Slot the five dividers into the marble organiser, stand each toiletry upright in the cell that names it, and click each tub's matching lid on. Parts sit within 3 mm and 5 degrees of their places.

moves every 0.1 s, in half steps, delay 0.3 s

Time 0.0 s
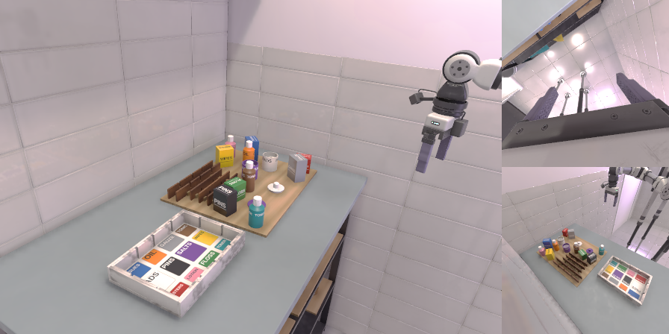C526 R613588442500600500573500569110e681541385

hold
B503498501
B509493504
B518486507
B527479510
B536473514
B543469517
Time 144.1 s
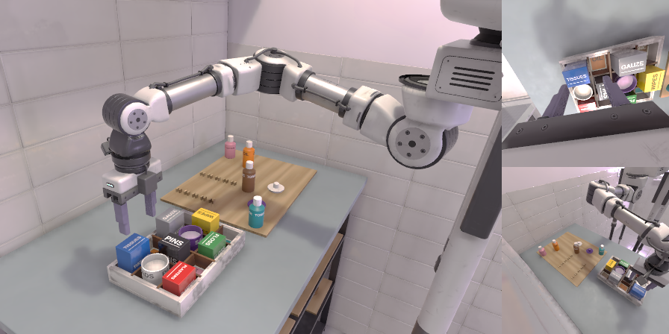C526 R446608403500600501546499589064e511540460

R558484593e583486565
R559488595499500498500e588490560
R559492595e589494555
R559496595500500500500e590496548
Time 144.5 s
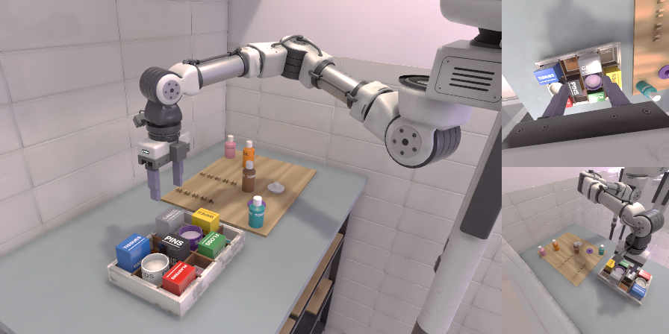C526 R459601422500600501546500589064e526533474

R559498595e591498542
R559500595e593502537
R559502595e591504531
R560504597e590504524
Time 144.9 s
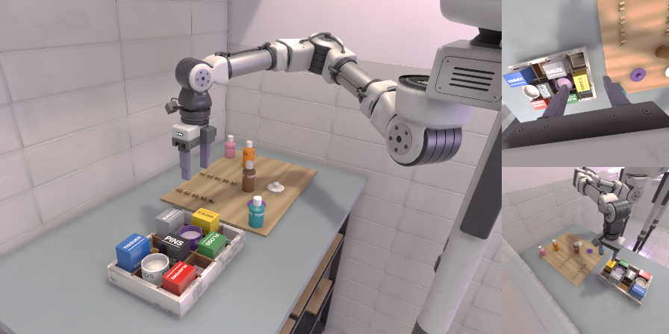C526 R472599442500600500546500589064e546532486

R560508597e590506520
R559510595e585512516
R559514595e579512510
R558518593e577514506
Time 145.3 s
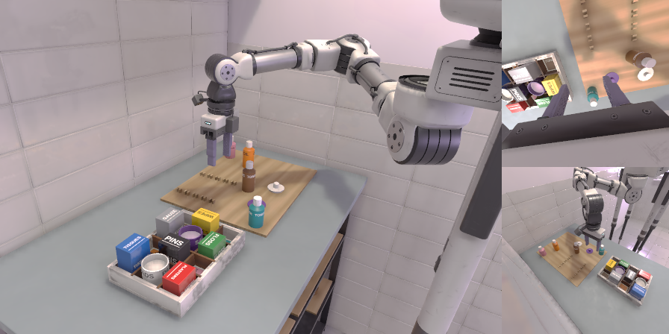C526 R485600462499600500546500589064e566533493

R556530590e569520504
R552542583e559526503
R536546555
R519544526
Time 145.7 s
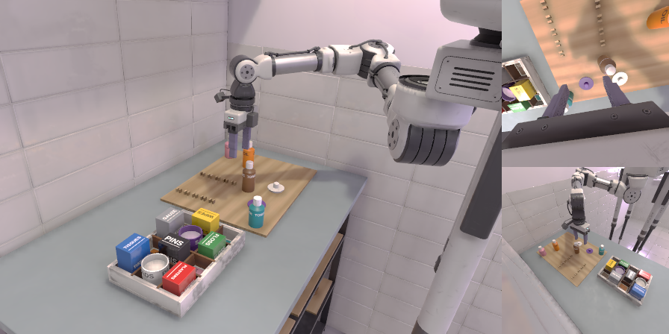C526 R497603482500600500546500589064e584535496

R505526509
R501510502
hold
hold
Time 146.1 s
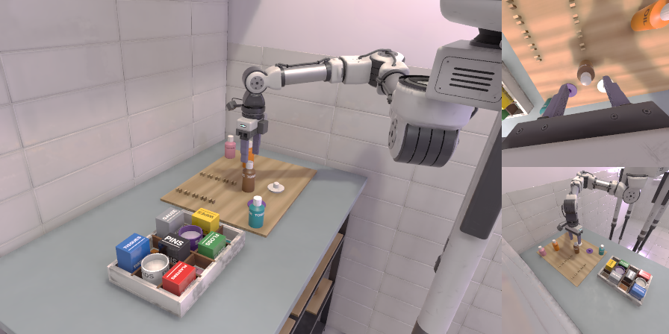C526 R504612492500600500546500589064e593541497

R498516501499502498467
R498530501
R500534500
R502526499
R500514500
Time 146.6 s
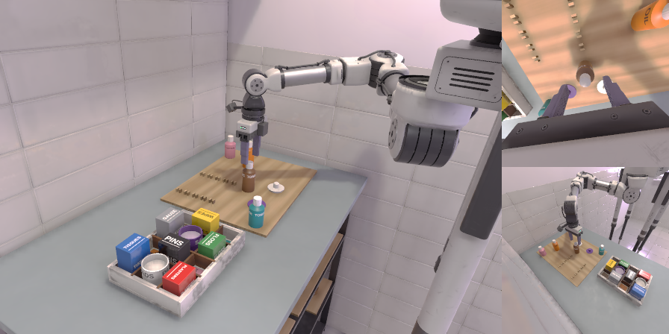C526 R504614492500600500547500588064e592542497

hold
hold
hold
hold
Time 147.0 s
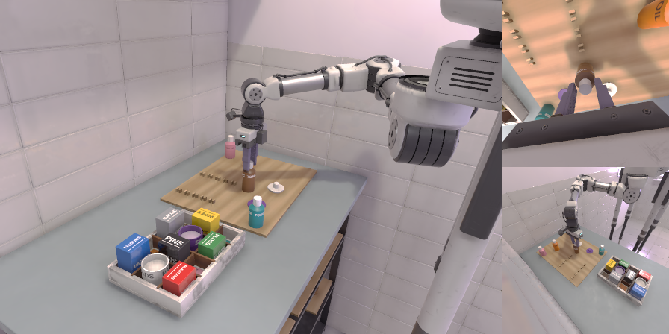C526 R504619492501600499547500588031e592546497

hold
R500500500500500500469
hold
hold
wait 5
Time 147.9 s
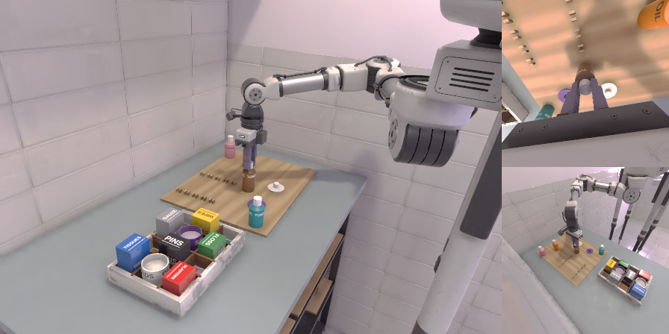C526 R504619492501600499547500588021e592546497

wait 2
R499472498e501478497
R495442496e497464495
R486422483e492458493
R475418464e475460493
R461428444e459462493
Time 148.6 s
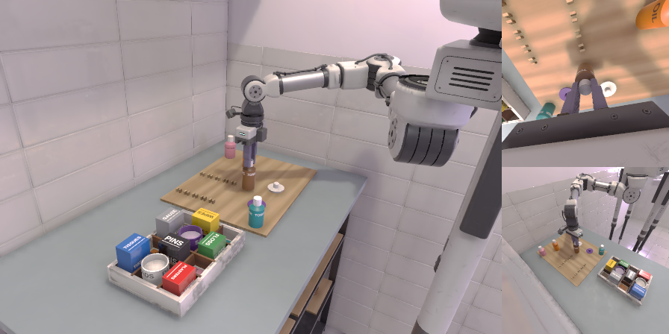C526 R504616492501600499547500588021e592544497

R451444431e446468494
R446462422500498500500e436474493
R443476420e429482492
R441488417e423492491
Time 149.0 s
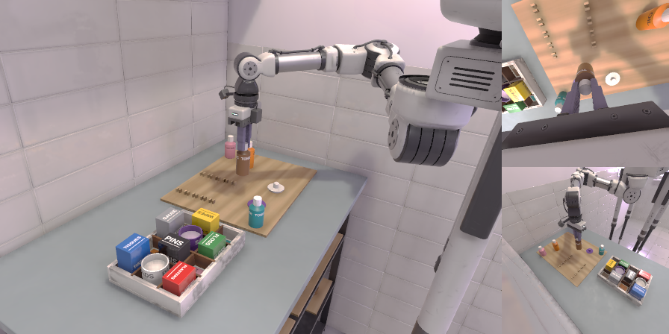C526 R497600483501600500547500588021e587535496

R441494417e419496487
R442500416e418494482
R442504416e418496478
R441510417e416502474
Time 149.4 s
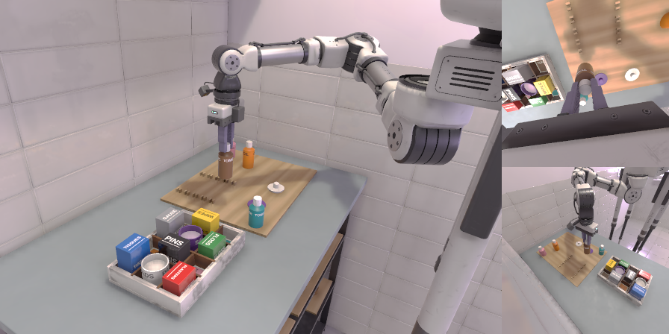C526 R485595466501600500546500589021e572531494

R442518418e417508472
R446534422e421514471
R454546432
R471550457
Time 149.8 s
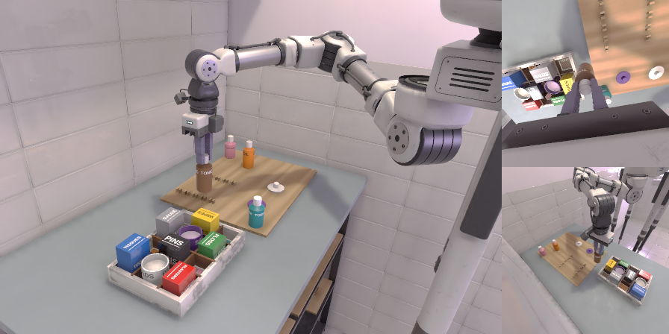C526 R472597448501600500546500589021e554531489

R486544483
R496526498
hold
hold
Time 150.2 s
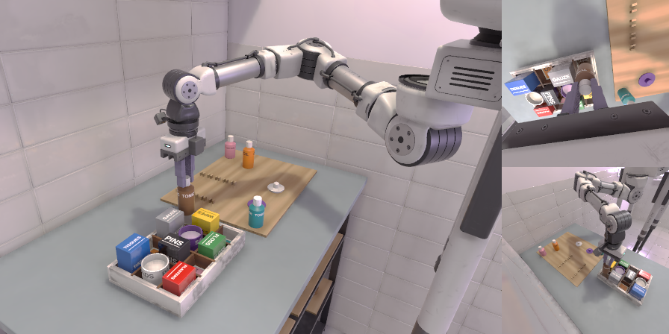C526 R464607437501600500546500589021e539535484

hold
R500512500
R500526500
R500542500e496514500
R500546500
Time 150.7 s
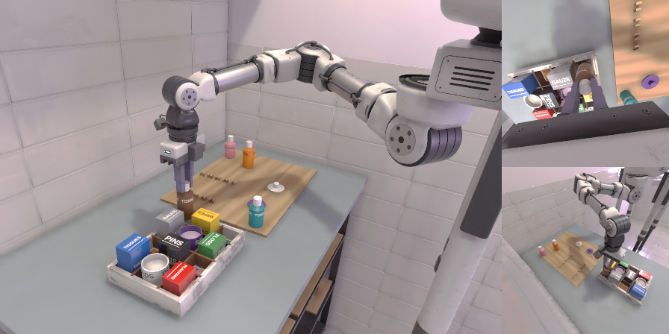C526 R464609436501600500546500589021e538537484

R500536500
R500522500
R500510500
hold
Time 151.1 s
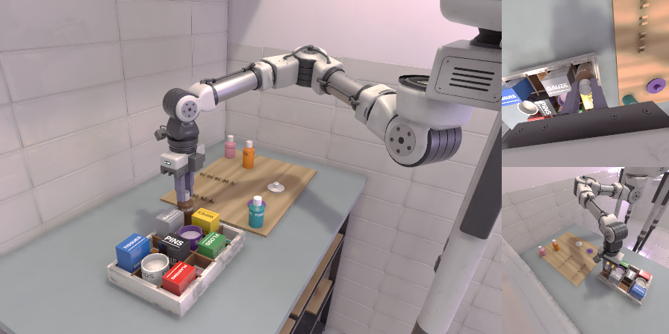C526 R464617436501600500546500589021e537541484

hold
R500502500500500500510
hold
hold
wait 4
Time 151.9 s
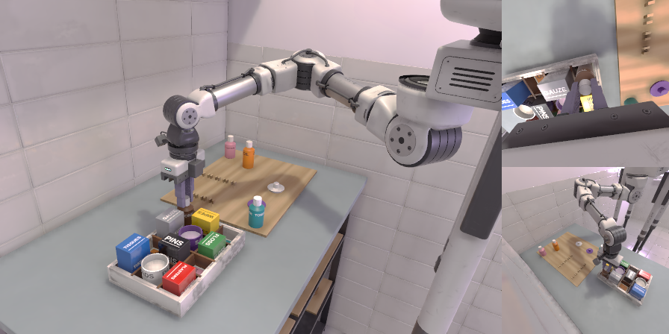C526 R464619437501600500546500589021e537542484

hold
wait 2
R501470502
R505442509
R517436538e536462511
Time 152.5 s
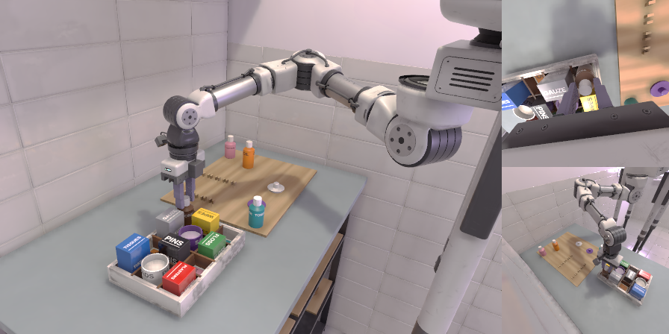C526 R464620437501600500546500589031e537542484

R528444569
R536458590
R538474598500500500500e574488529
R540484602e572494525
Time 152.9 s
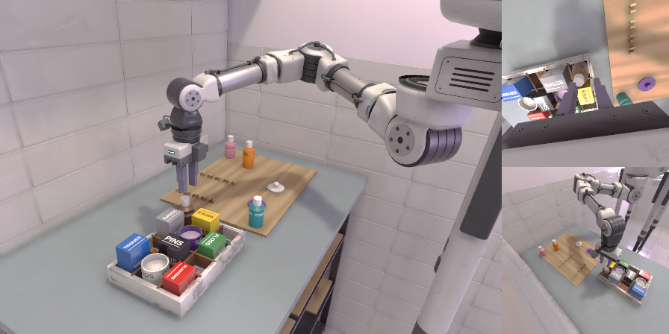C526 R466609442501600500546500589031e541538485

R541490603e570498522
R541494603e568502518
R540496602e564502514
R542498601e560504512
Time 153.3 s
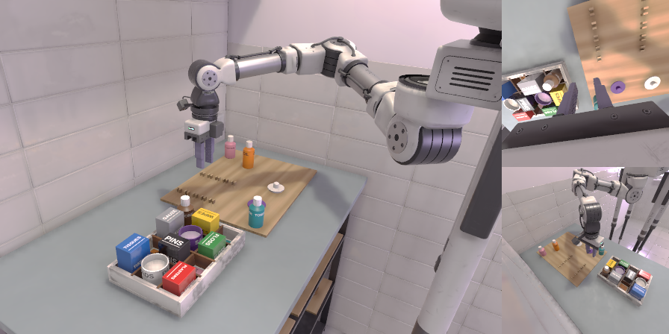C526 R474603463500600500546500589031e556535491

R543498602e556504509
R541500603e548508507
R540502602e542510506
R540506602e540512505
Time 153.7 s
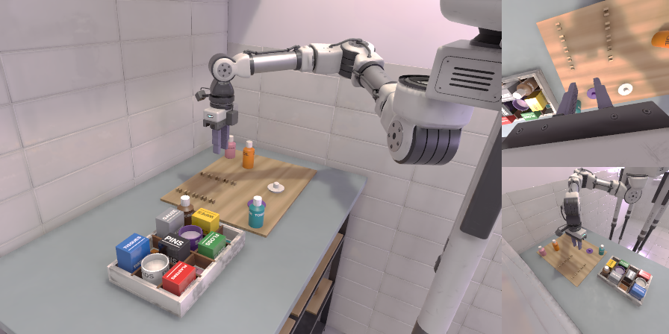C526 R483602485500600500546500589031e570535495

R541506603e533512504
R542510601e527512503
R541514599e524516502
R539522600e514522504
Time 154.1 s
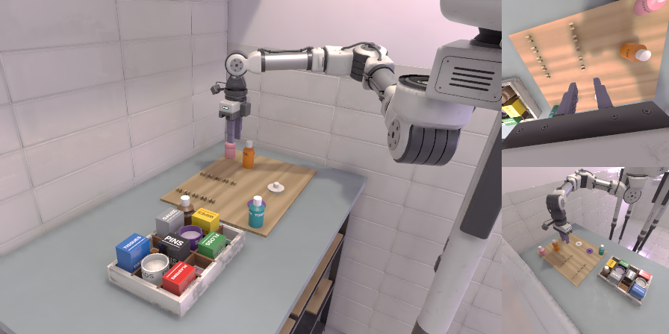C526 R492603507500600500546500589031e580538496

R537528592e509524504
R527536563e506524503
R514538533
R503524512503500501500
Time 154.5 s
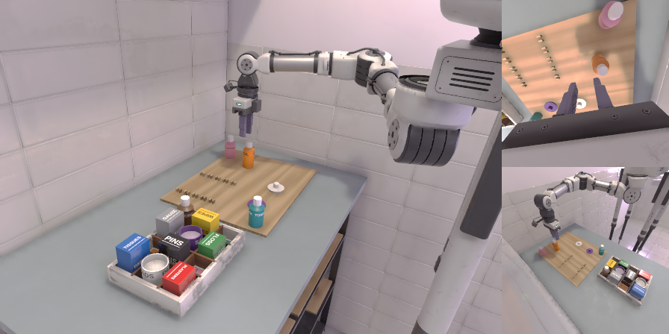C526 R501607528500600499546500589031e584541497

R499508503
hold
hold
R500516500
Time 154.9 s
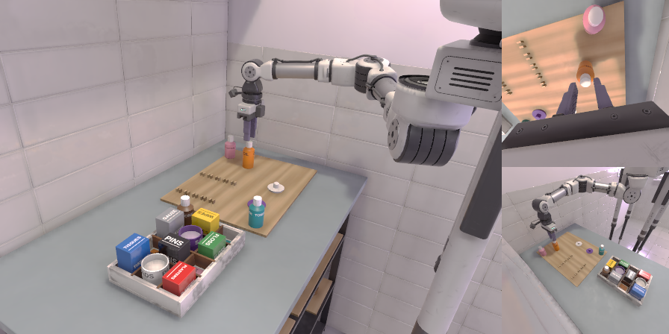C526 R504613535500600500546500589031e585546498

R501532502499502498500
R500536500
R500526500
R500514500
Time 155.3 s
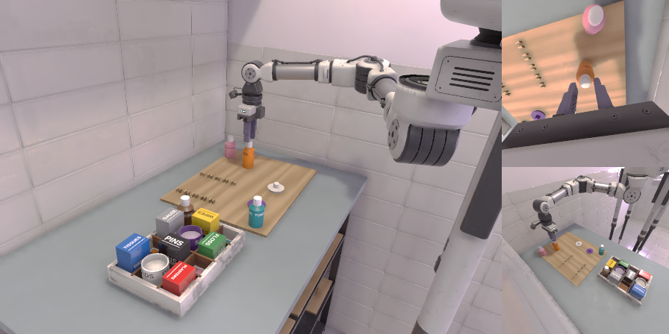C526 R504615535500600500546500589031e585546498

hold
hold
hold
R499500498500500500469
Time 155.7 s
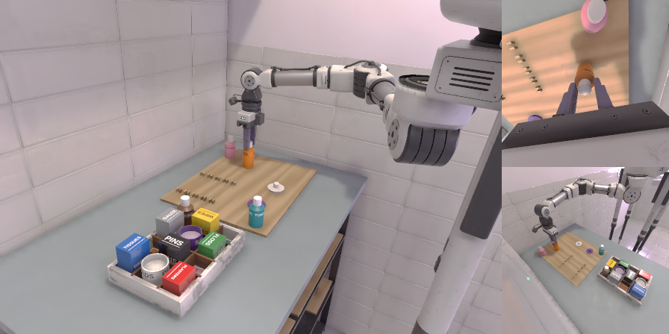C526 R504620535501600500547500588031e584550498

hold
hold
hold
hold
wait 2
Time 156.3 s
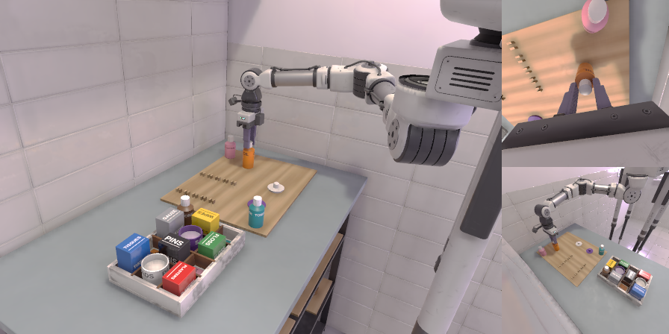C526 R504620535501600500547500588022e584550498

hold
R499470498e501476497
R497438495
R492410482
R484404463
R474412443e492450491
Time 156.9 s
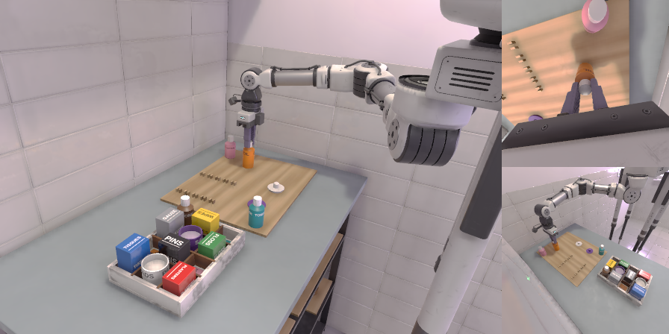C526 R504618534501600500547500588021e584548498

R469428426e490452490
R464446413e488464491
R459462404e482472492
R457478400e475480493
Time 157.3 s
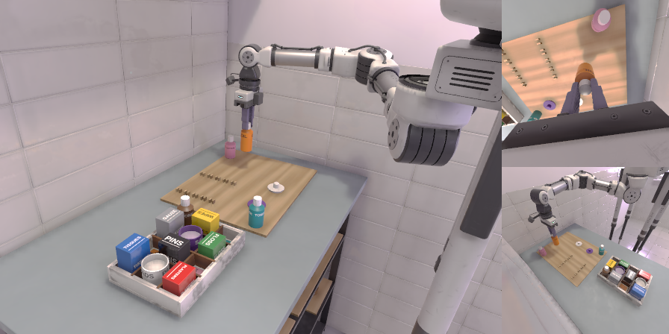C526 R500599527501600500547499588021e584538497

R456486399e468482493
R456492396e464484493
R456496396e458486492
R456500399e454490492
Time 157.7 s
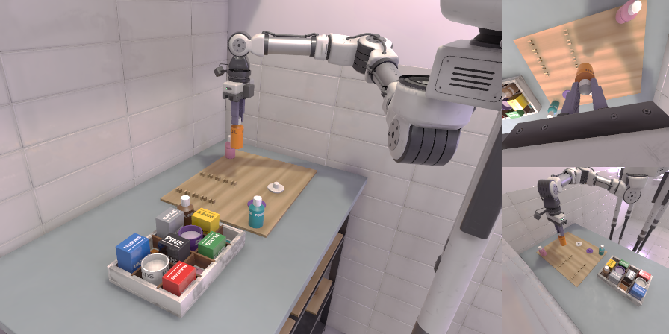C526 R492590507501600501547499588021e580532495

R456500399e447490489
R456498399e444490486
R456500396e438510489
R456500396e435526491
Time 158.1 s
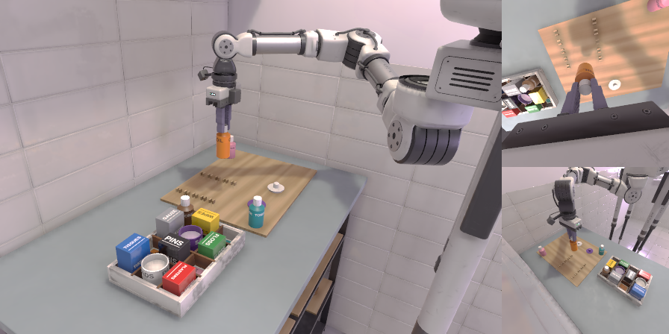C526 R482589485501600500547499588021e571529493

R456500396e430516483
R456500399498498501500e429500474
R456498396e428494467
R456498396e425496462
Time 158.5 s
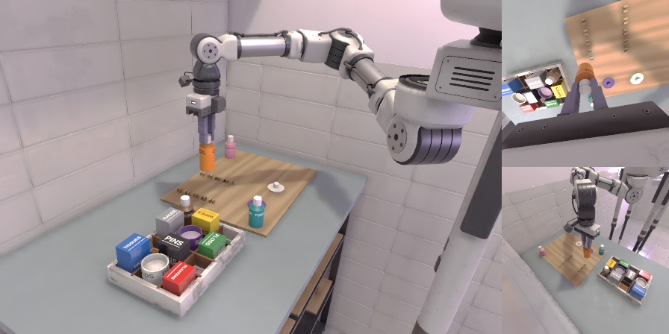C526 R473589463501600500547499588021e557530490

R456500396e424496456
R457500398e425498451
R457502398e428500447
R458510399e429504444
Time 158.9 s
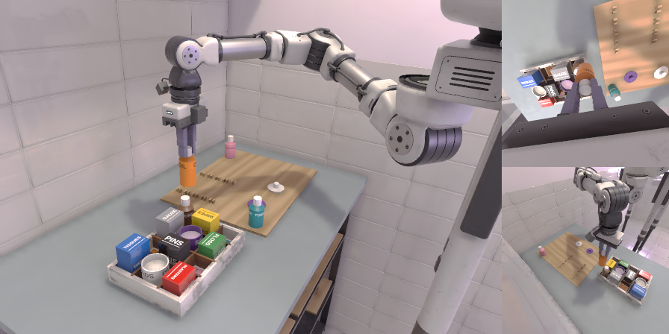C526 R463589441501600500546500589021e541529483

R462524409e435512447
R473558437e450532464
R485586465e468544484
R493582488e485536497
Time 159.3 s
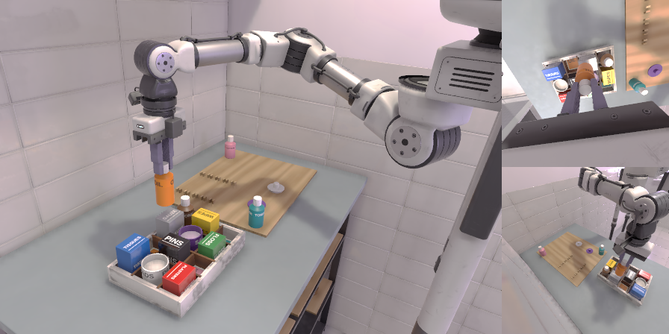C526 R454590419501600500546500589021e525529472

R497560499
R500530500
hold
R500500500
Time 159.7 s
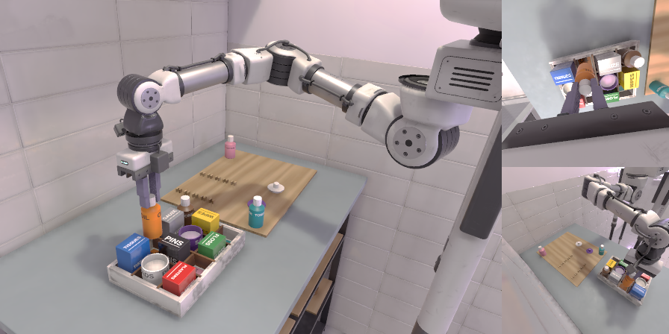C526 R450605410501600500546500589021e518537467

hold
R501502502
R501512502
R501524502
R500538500
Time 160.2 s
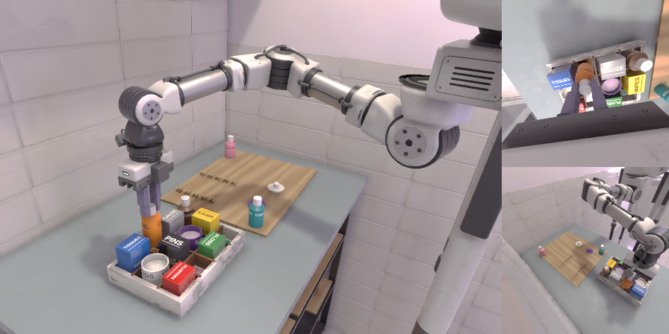C526 R450609410500600500546500589021e517539467

R500546500
R500538500
R500522500
R500508500
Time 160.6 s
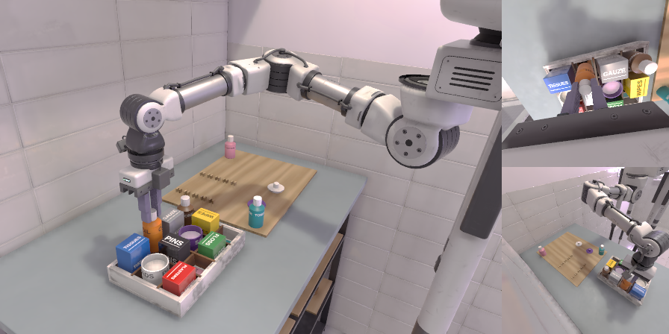C526 R450614410500600500546500589021e517542468

hold
hold
R500502500500500500510
hold
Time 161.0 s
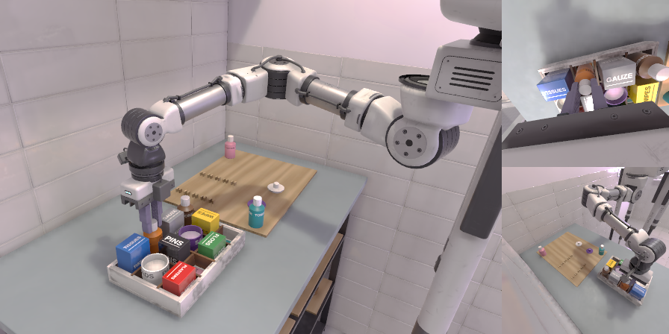C526 R450619410500600500546500589021e516545468

hold
hold
hold
hold
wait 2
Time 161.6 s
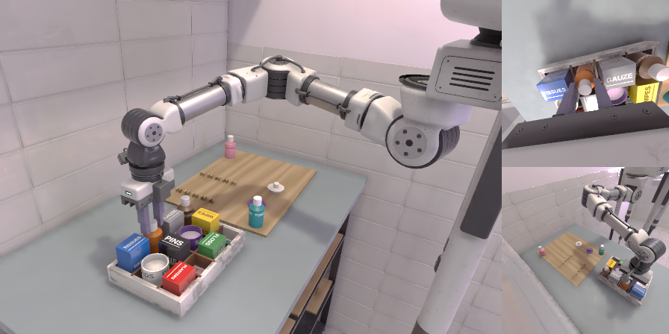C526 R450620410500600500546500589031e516545468

R501472502e503476498
R503444510
R511434540
R519446572
R523460595e556476546
R524474602e562482548
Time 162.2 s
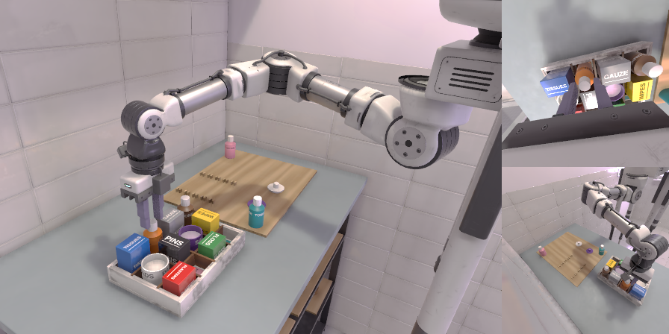C526 R450614411500600500546500589031e517541468

R525482603e563490545
R525488603e561496541
R526490605e560496537
R526492605
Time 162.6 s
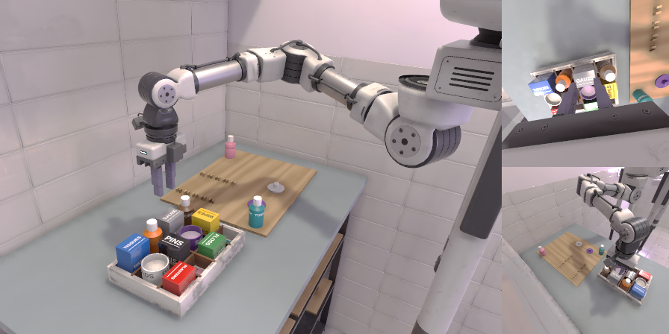C526 R455605429500600500546500589031e529536478

R526494605
R526496605e554502526
R526498605e550502522
R526498605e548502519
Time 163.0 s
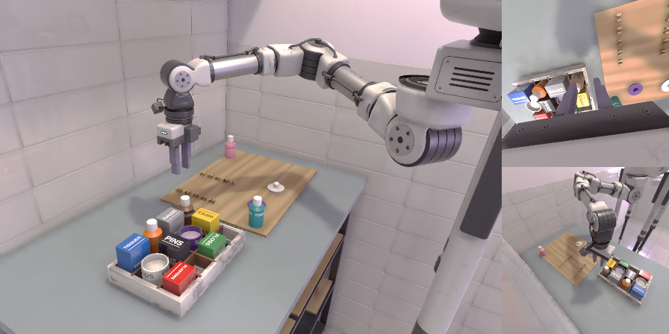C526 R460603449500600500546500589031e542536486

R527500604e544504516
R526500605e537504513
R526502605
R526502605
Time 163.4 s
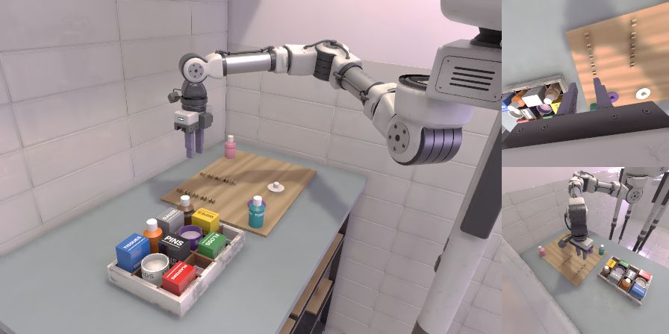C526 R466602474500600499546500589031e553537491

R526502605
R525504603e517510506
R526506602e514506504
R527506604e506510503
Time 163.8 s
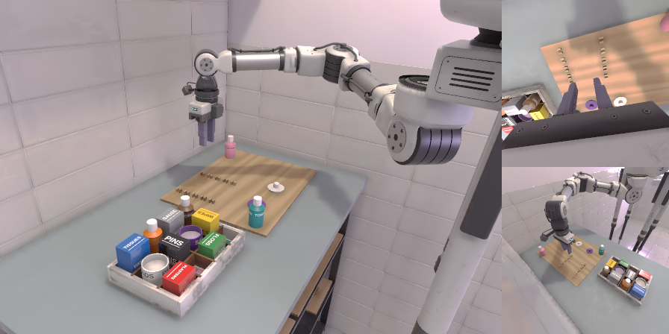C526 R472602496500600499546500589031e561539494

R526510605503502501500e499514503
R525512603e489514502
R525516603
R526520601
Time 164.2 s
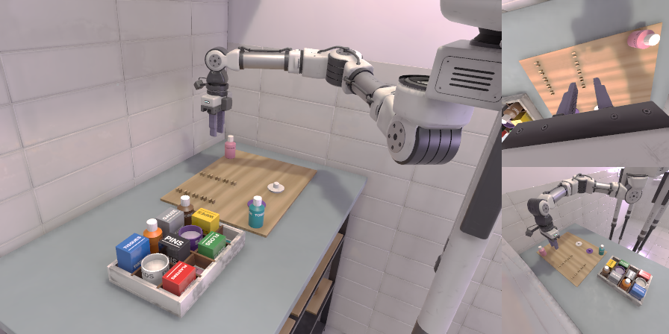C526 R477603519500600499546500589031e563542495

R524532597
R521540589
R514546561
R506542531
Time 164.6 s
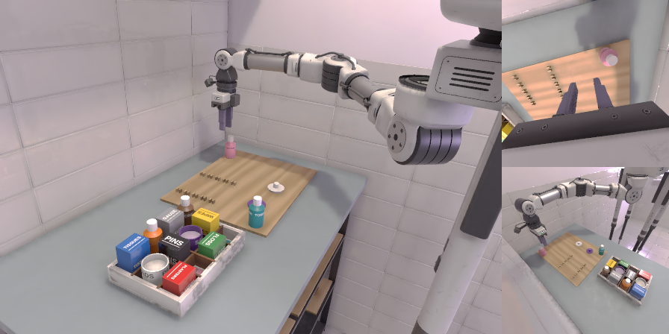C526 R483606541500600500547500588031e560546495

R500526512
hold
hold
hold
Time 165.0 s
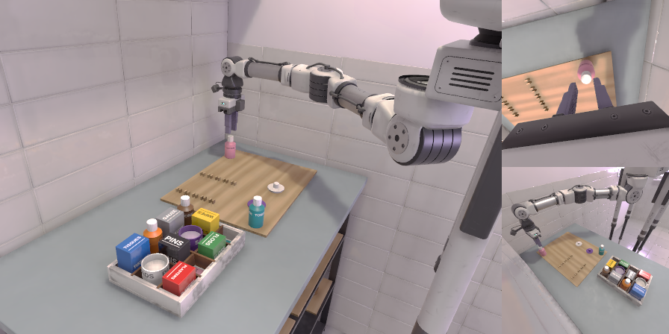C526 R487615555500600500547500588031e552554493

R500516500
R500530500499498498500
R499534498
R497526499e495508499
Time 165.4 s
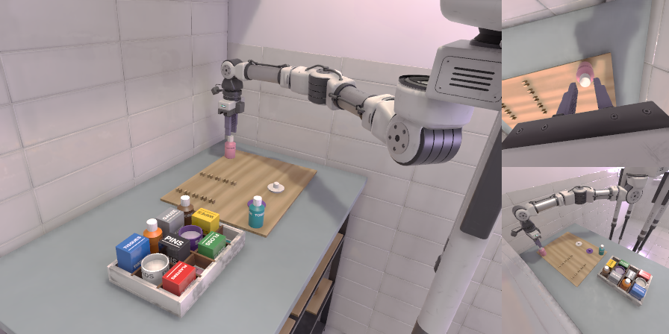C526 R487616555500600501547499588031e552554493

R498514501e497500499
hold
R500500500
hold
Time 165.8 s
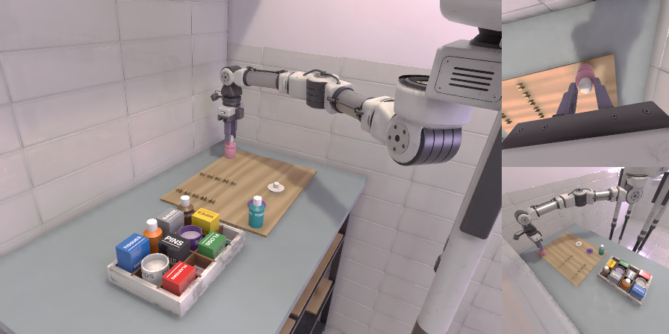C526 R486622555501600500546500589031e551557493

R500500500500500500469
hold
hold
hold
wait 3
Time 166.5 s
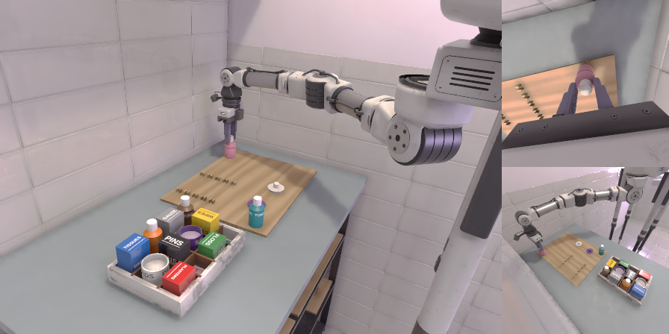C526 R486623555501600500546500589027e550557492

hold
R500470496
R497440488
R498422464
R496422437e554446513
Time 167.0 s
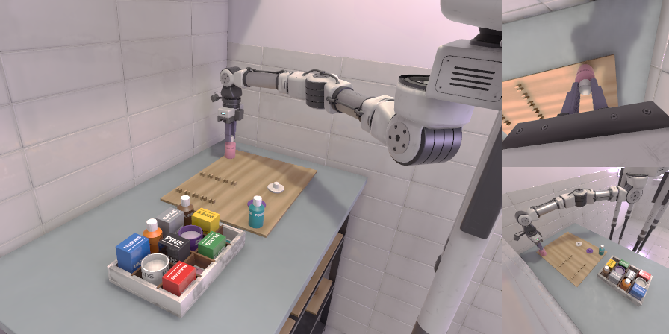C526 R486623555501600500546500589021e550557492

R495432415e562448511
R494448402e557456507
R493462396e548462503
R493470391e537468500
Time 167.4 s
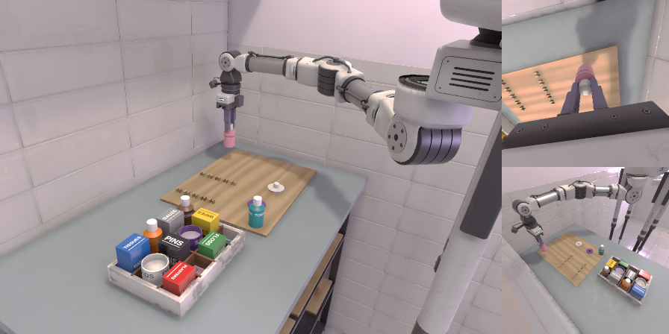C526 R486607545501600501546499589021e558548495

R494476388e530474499
R494482388e522480499
R494486388e512480497
R493490387e504480495
